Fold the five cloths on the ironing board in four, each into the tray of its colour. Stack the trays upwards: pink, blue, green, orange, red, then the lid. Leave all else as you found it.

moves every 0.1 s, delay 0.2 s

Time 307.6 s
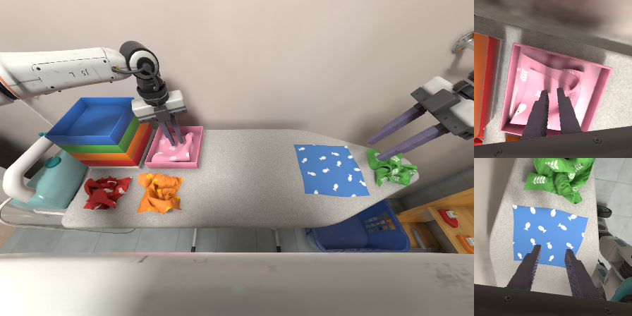C555 R597592317466594500500500400045e639534244 L449617341499600499593501537017e398535289 E500555

R500500500
L500500500
hold
L500501500
L500502500
L500503500
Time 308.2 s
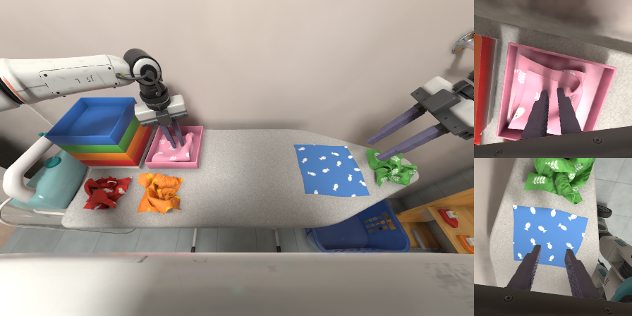C555 R597592317466594500500500400045e639534244 L449617342499600500593501537017e398536289 E500555

L500503500
hold
hold
L500501500500500500510
L502501501
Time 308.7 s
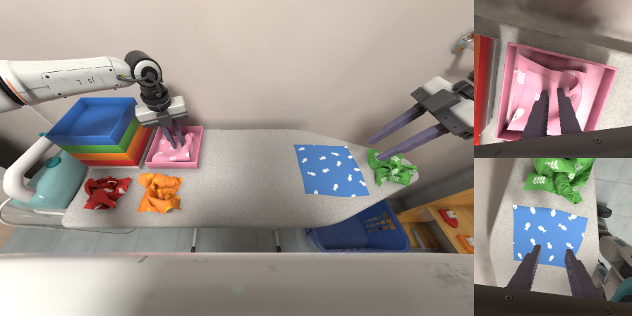C555 R597592317466594500500500400045e639534244 L449618342500600500593501537017e398536289 E500555

L504501501500500500520
L506501502
L506501502500500500527
L506501502
L506502502500500500510
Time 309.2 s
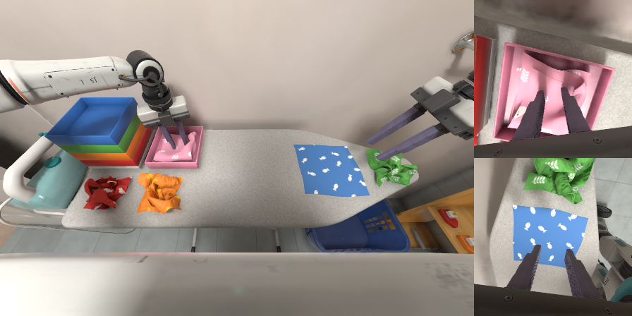C555 R597592317466594500500500400045e639534244 L451618342500600500593500537046e399536290 E500555

L506502502
L505502502500500500510
L506502502
L505502502
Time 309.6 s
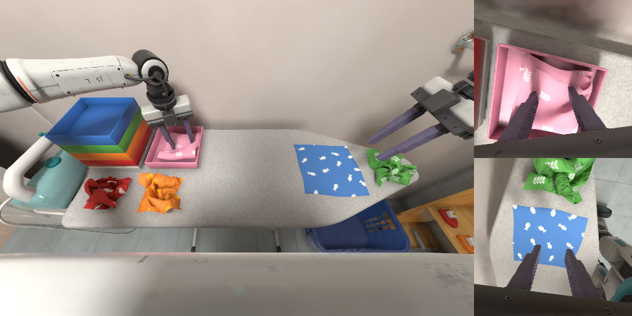C555 R597592317466594500500500400045e639534244 L454618343499600500593501537066e401537292 E500555

L504502502
hold
hold
hold
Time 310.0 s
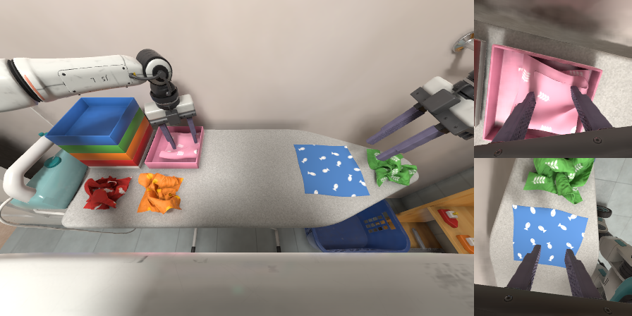C555 R597592317466594500500500400045e639534245 L455618344499600500593501538066e403537293 E500555

L499502499
L496502498
L493502497
L491502496
L492502497499500500500
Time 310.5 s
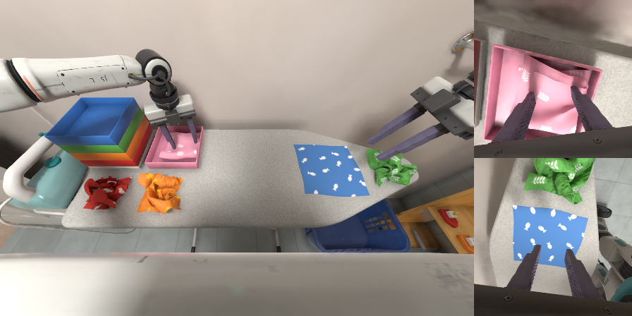C555 R597592317466594500500500400045e639534244 L454618343500600500593500537066e401537292 E500555

L495502498
hold
hold
L499490500
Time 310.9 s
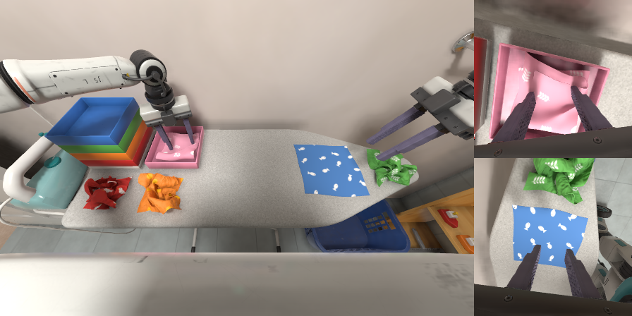C555 R597592317466594500500500400045e639534244 L452618343500600500593500537066e400537291 E500555

L499479500
L499472499500504500500
L498469497500508500503
L496468496500509500500
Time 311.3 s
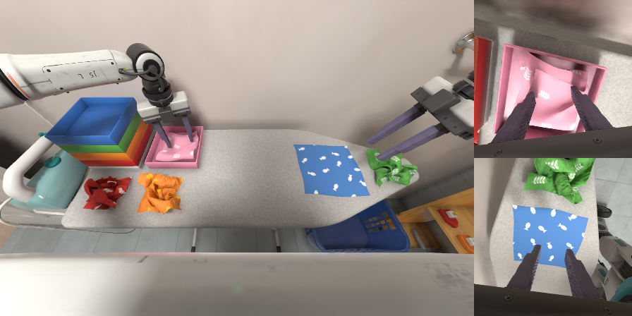C555 R597592317466594500500500400045e639534244 L452612342500600499593501537066e399534290 E500555

L495469494500509500504
L494471493500509500500
L495476492500508500500
L497486495
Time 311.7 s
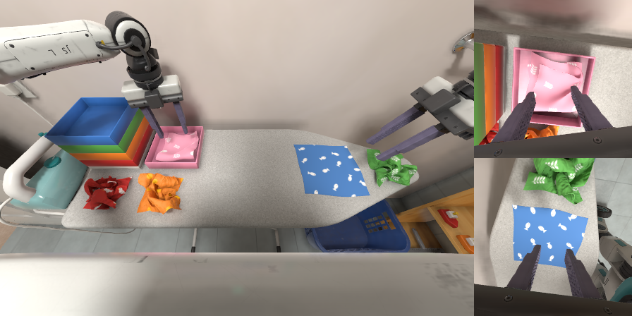C555 R597592317466594500500500400045e639534244 L450598340500600500597500524071e396528287 E500555

hold
L500500500
hold
hold
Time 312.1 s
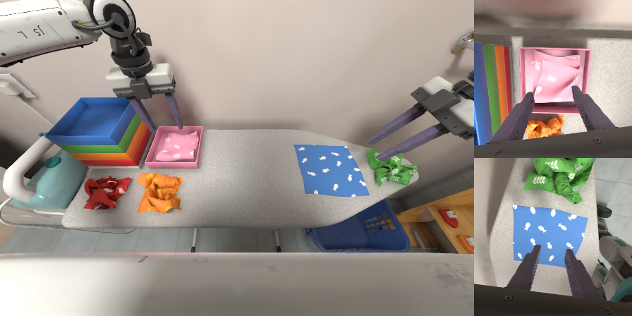C555 R597592317466594500500500400045e639534244 L449593338500600500598500518070e395527286 E500555

hold
L497493499500495500497
L495486497500490500500
L493482496500488500500
L492482495499487500492
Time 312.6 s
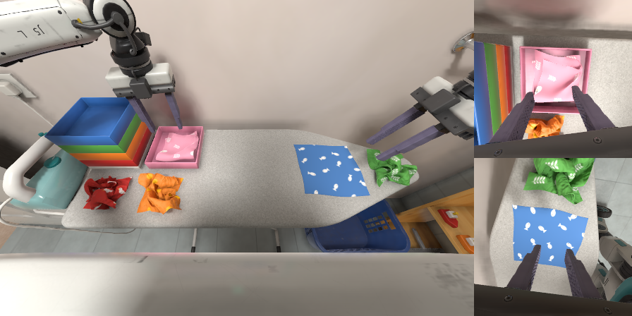C555 R597592317466594500500500400045e639534244 L448590338500600500597500526067e394526285 E500555

L490482495500486500500
L489483494500485500496e493490491
L488484493500484500500
L487487493500484500496
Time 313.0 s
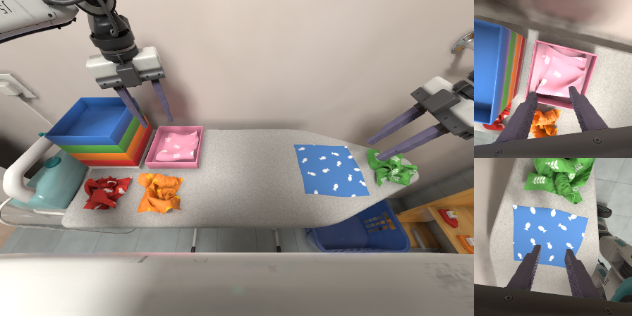C555 R597592317466594500500500400045e639534244 L444582336500600500589500545055e392522282 E500555

L484490493499484500500
L482491492499483500497
L480492491500483500500
L479493490500483500496
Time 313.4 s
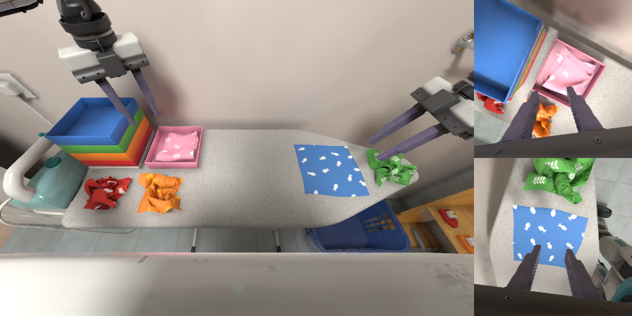C555 R597592317466594500500500400045e639534244 L438578333500600500577500564048e387521277 E500555

L477493490500483500500
L476494490500483500496
L475495490500483500500
L474496490499483501497
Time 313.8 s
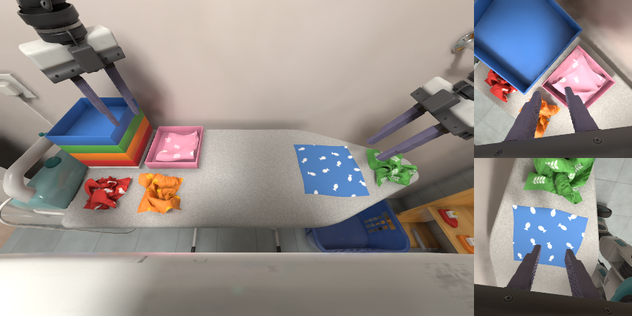C555 R597592317466594500500500400045e639534244 L427574328500600500555500583040e381522270 E500555

L474497490499483501500
L475498491500484500500
L476499492500485500500e490503483
L477501493500485500500e492502485
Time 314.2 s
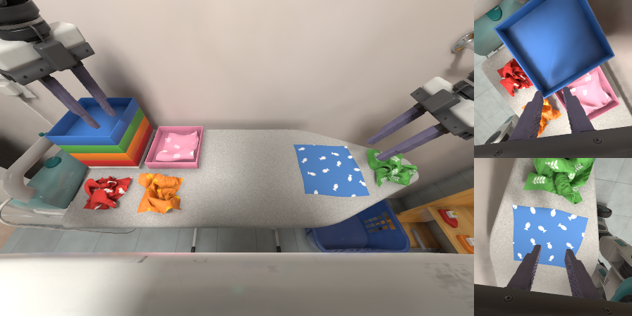C555 R597592317466594500500500400045e639534244 L417573324500600500535500594037e376523262 E500555

L478504493500485501500e492504485
L478506494500486501500
L479508495500488500500
L481508495500489500500
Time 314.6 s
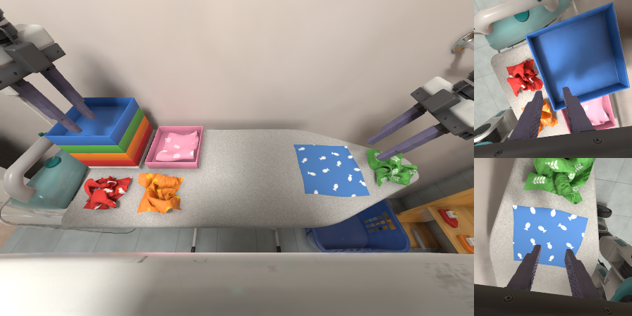C555 R597592317466594500500500400045e639534244 L407574321500600500513500599037e373525256 E500555

L489505497
L497501499500498500500
hold
hold
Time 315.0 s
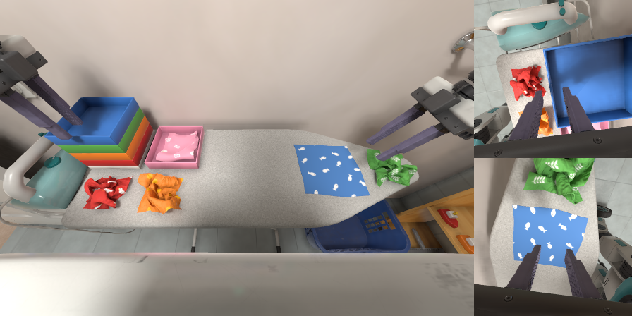C555 R597592317466594500500500400045e639534244 L401576319500600500500500600037e371527252 E500555

L501510499500500500492
L502520497499500500485
L501524497
L500522499
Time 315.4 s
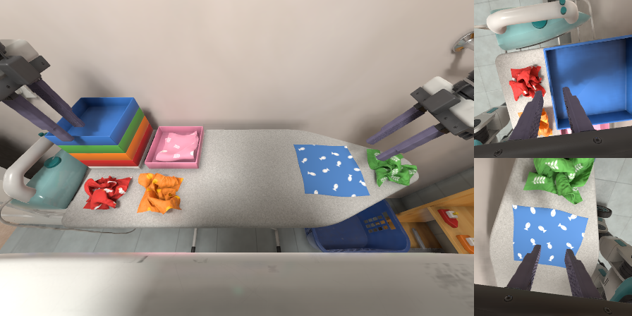C555 R597592317466594500500500400045e639534244 L401582318500600499500501600023e371528252 E500555

L500514500
L500505500
hold
hold
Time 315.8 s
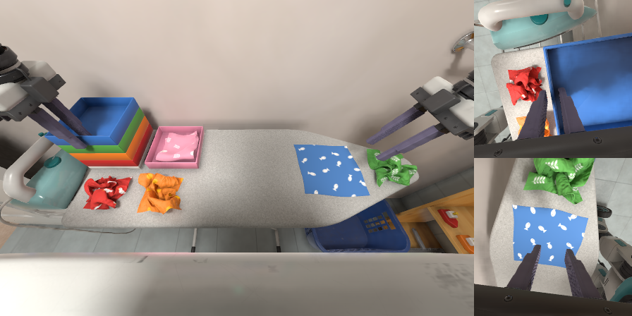C555 R597592317466594500500500400045e639534244 L401587318500600499500501600022e370530251 E500555

hold
hold
L500500500500500500478
hold
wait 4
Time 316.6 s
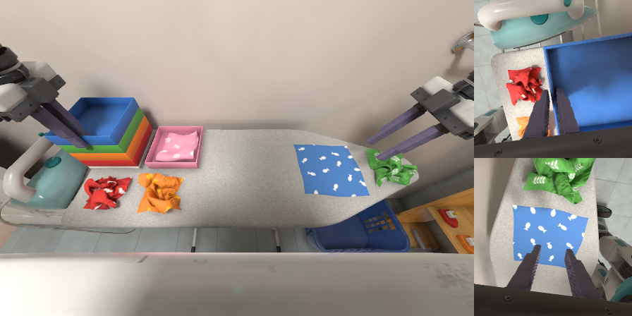C555 R597592317466594500500500400045e639534244 L401587318500600499500501600004e370530251 E500555

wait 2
L500495500
L500491501500501501500
L501489501501500501500
L501489500
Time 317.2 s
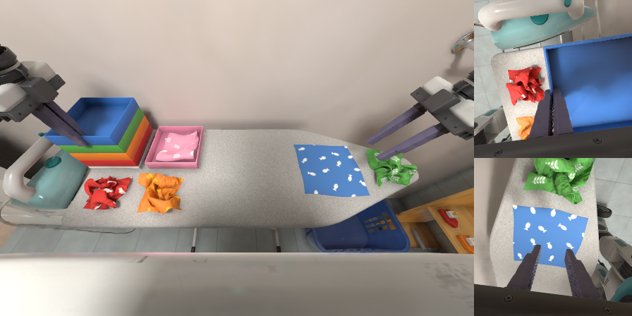C555 R597592317466594500500500400045e639534244 L401586318500600499500501600004e370530252 E500555

L502489500
L503491500
L503494500
hold
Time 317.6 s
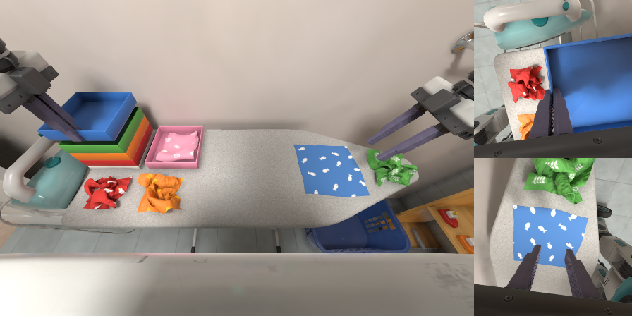C555 R597592317466594500500500400045e639534244 L402581318499600500500500600004e371529252 E500555

hold
hold
L511500500
L521499500
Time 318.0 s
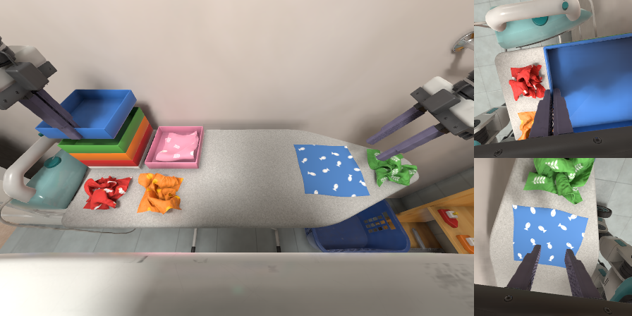C555 R597592317466594500500500400045e639534244 L403580318499600500499500600004e371529252 E500555

L527499501e505491509
L529499500501501499500e506491510
L530498500
L532499500
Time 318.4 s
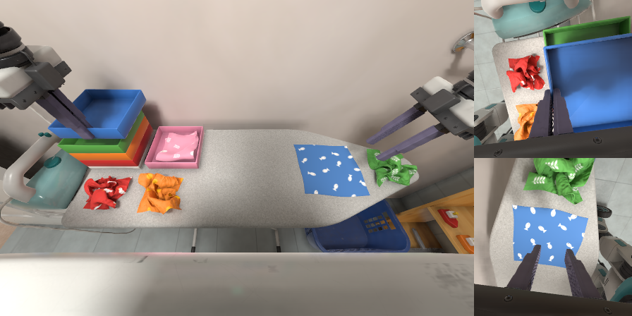C555 R597592317466594500500500400045e639534244 L413580318499600500500500600004e373526257 E500555

L533500500
L534500500
L537501501
L540502501
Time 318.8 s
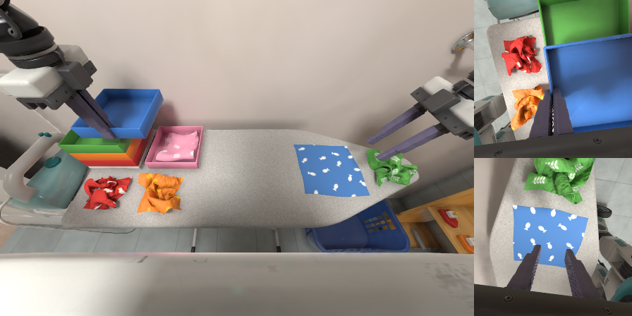C555 R597592317466594500500500400045e639534244 L428580319500600500500500600004e377523264 E500555

L539505500
L535507500e516492518
L526511500
L517517500
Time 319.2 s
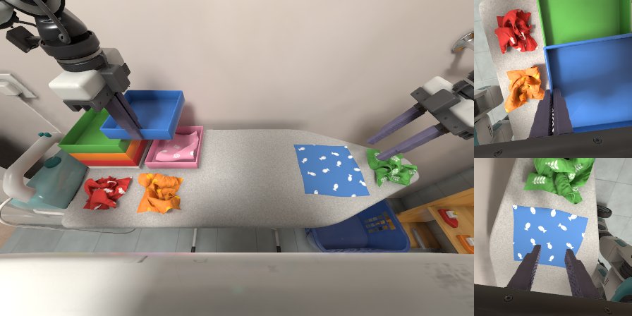C555 R597592317466594500500500400045e639534244 L446583319499600500500500600004e384520274 E500555

L510526500
L506532501
L503532501
L501529500
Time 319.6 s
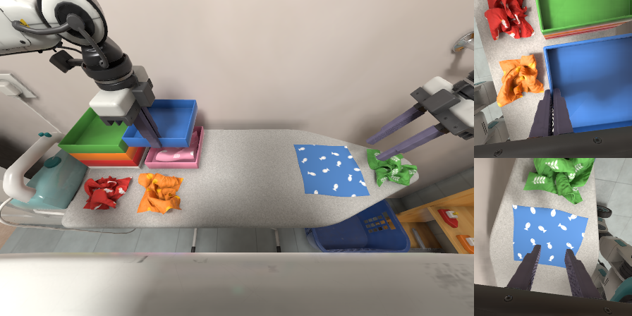C555 R597592317466594500500500400045e639534244 L450595319500600500500500600004e387523277 E500555

L500526500
L500523500
L500514500
hold
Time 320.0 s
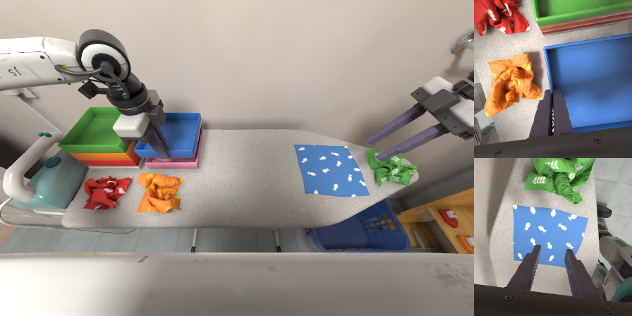C555 R597592317466594500500500400045e639534244 L450605319500600500500500600004e387528279 E500555

hold
hold
L499500500
L499501500500499500500
L499503500
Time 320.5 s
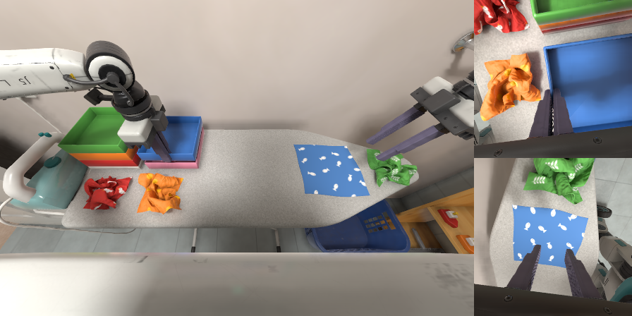C555 R597592317466594500500500400045e639534244 L450606319500600500500500600004e387529279 E500555

L500504500
L500504500
L500504500
L500504500
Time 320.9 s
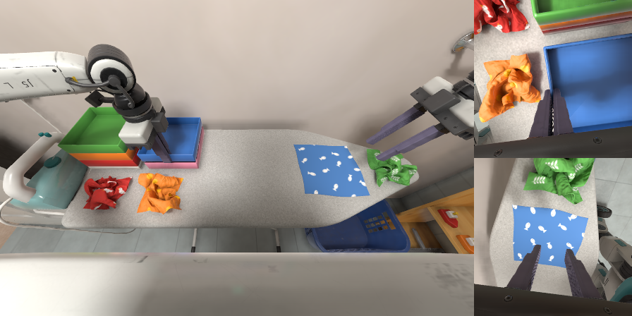C555 R597592317466594500500500400045e639534244 L450608319500600500499500600004e387529279 E500555

L500504500
L500503500
L500503500
L500504500
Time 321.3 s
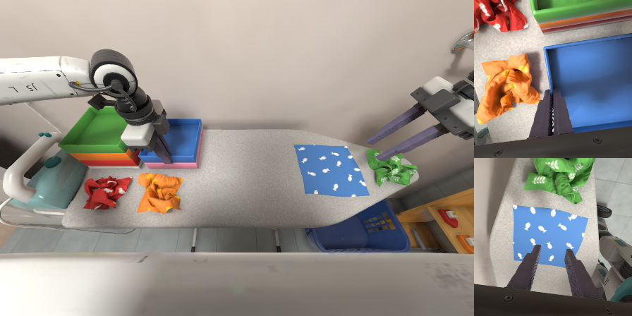C555 R597592317466594500500500400045e639534245 L450609319500600500500500600004e387530279 E500555

L500500500
hold
hold
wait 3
L500500500500500500522
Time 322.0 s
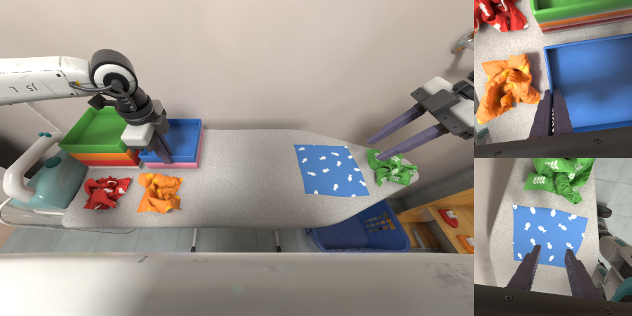C555 R597592317466594500500500400045e639534244 L450609319500600500500500600004e387530279 E500555

hold
hold
hold
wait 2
L500485500500500500504
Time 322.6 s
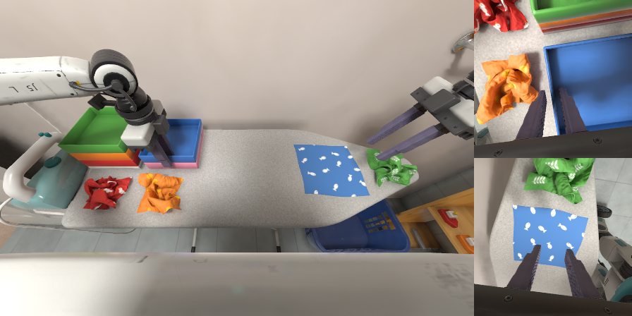C555 R597592317466594500500500400045e639534244 L450609319500600500500500600026e387530279 E500555

L501470500500500499515
L506466500500500496500
L514471499499500493510
L525475497499500491500
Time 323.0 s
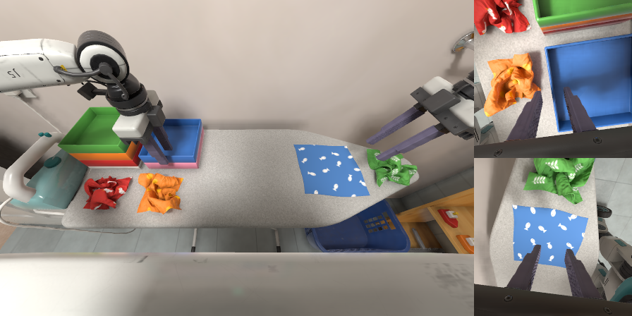C555 R597592317466594500500500400045e639534244 L452597319504600500499500600050e386527278 E500555

L532479496500500491500
L522488497
L508496499500500498500
hold
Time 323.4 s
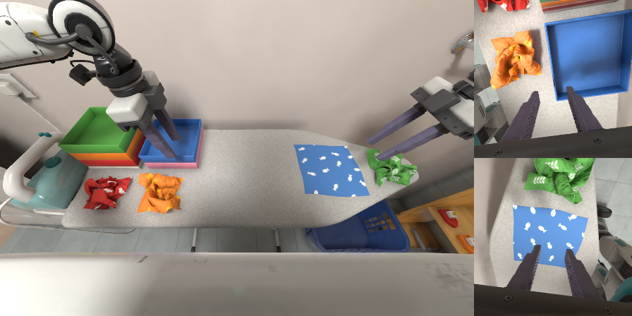C555 R597592317466594500500500400045e639534244 L461590318513599500499500600051e387525279 E500555

hold
R484505503500500498511
R468510507500500496524
R459515509500500495500
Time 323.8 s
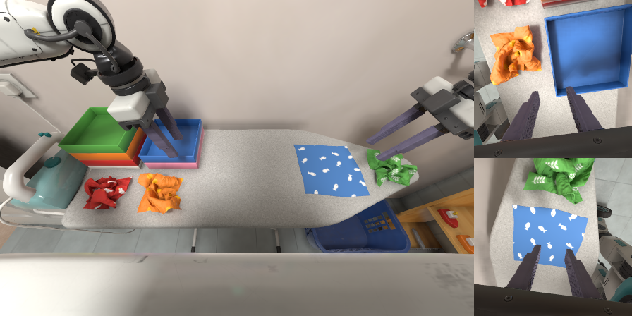C555 R593594318468595500500500400045e638534246 L462590318514599500499500600051e387525279 E500555

R458520508500500495537
R460524507501500495500
R463527505501500495507e487494528
R466529503500500496500e486497528
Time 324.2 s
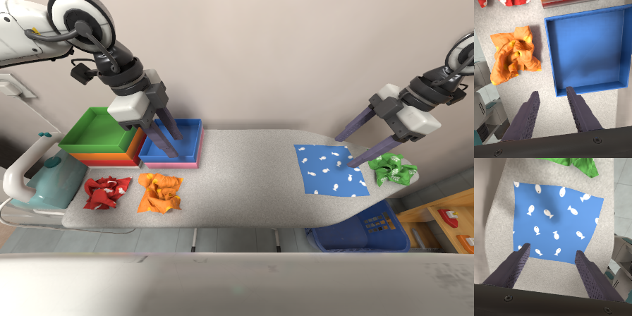C555 R577601321475597500500500400083e634532258 L462590318514599500499500600051e388525279 E500555

R470531502500500498500e486503526
R475533500
R480530500501500500500
R488518500
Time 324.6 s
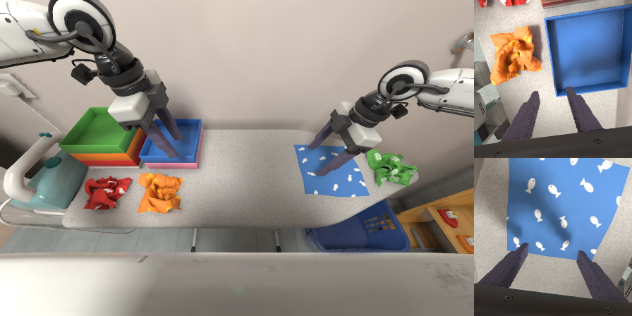C555 R563617321479598499500499400090e628533269 L462591318514599500499500600051e388525279 E500555

R496506500
hold
hold
hold
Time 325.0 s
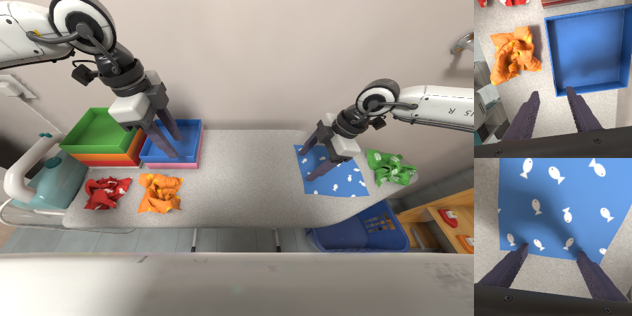C555 R561621321479598500500500400090e627534271 L462591318514599500499500600051e388525279 E500555

R500500500
R500501500
R500502500
hold
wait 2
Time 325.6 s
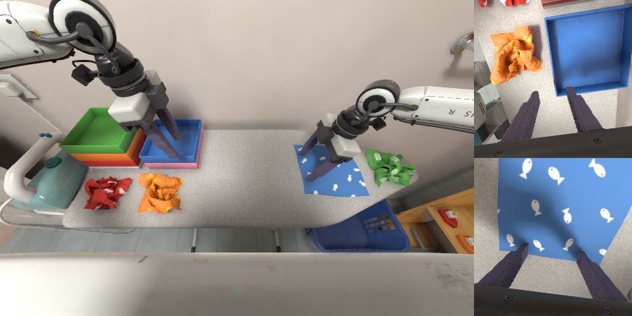C555 R561621321479598500500500400090e627535271 L462591318514599500499500600051e387525279 E500555

R495500500
R487501500
R481500500
R479499500
